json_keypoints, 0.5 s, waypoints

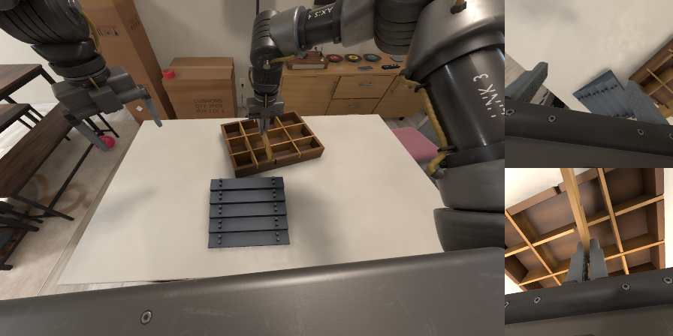R 580 -88 132, -1 0 -100, -8 100 0, 5. L 440 240 276, 0 0 -100, 60 -80 0, 110. Base. Camera 123 -7 536, 59 -5 -80, -9 -100 0
{"right": {"points": [580.3, -88.2, 251.9, 580.6, -100.8, 131.9, 578.6, -75.6, 131.9]}, "left": {"points": [439.9, 239.8, 396.5, 479.1, 188.1, 276.4, 400.8, 291.8, 276.5]}, "base": [0.0, 0.0, 0.000]}

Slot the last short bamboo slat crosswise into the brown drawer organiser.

{"right": {"points": [628.4, -100.7, 221.3, 630.7, -110.5, 101.3, 626.5, -90.9, 101.3]}, "left": {"points": [440.2, 240.0, 396.4, 479.3, 188.3, 276.3, 400.9, 292.0, 276.4]}}
